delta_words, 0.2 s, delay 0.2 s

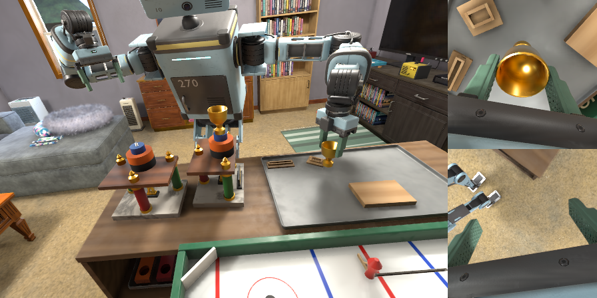R -455 161 804, 19 97 -17, -66 0 -75, 110. L 307 386 585, 0 100 0, 37 0 -93, 57. Base. Camera 1301, -5 52 85, 100 10 0

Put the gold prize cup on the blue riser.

R right 0 L left 62 up 47 near 25 ccw 17 close 3 B500500500
